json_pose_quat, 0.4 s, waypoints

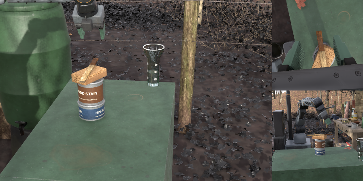R 313 -469 1179, 50 0 -87, 1 -100 1, 60. Camera -1025 -796 1561, 91 12 -40, 13 -99 0
{"arm": {"position": [0.313, -0.469, 1.179], "rotation": [0.001, 0.966, 0.007, 0.260], "gripper": 0.060}}

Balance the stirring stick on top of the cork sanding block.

{"arm": {"position": [0.311, -0.469, 1.186], "rotation": [0.000, 0.966, 0.007, 0.260]}}
